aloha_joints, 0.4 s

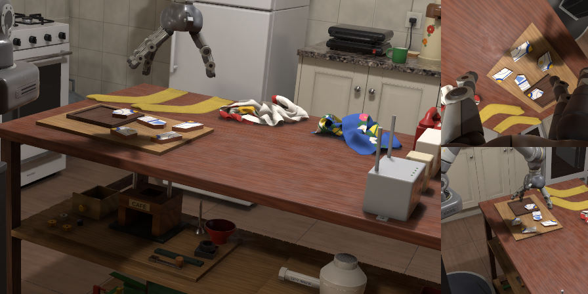R joints -4 38 -60 103 17 73 156, 462 -349 207, 0 0 -100, -40 91 0, 152, tips 0 -90 176, 30 125 157, 0 87 179, -30 125 157. Torso joints 820. Camera -1313 -793 560, 94 16 -30, 20 -98 8
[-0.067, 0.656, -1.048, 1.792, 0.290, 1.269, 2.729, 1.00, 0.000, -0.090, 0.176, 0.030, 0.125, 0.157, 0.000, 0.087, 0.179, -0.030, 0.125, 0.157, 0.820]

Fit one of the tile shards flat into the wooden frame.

[-0.149, 0.579, -0.952, 2.029, 0.364, 1.001, 2.495, 0.78, 0.000, -0.074, 0.176, 0.030, 0.125, 0.157, 0.000, 0.067, 0.178, -0.030, 0.125, 0.157, 0.820]
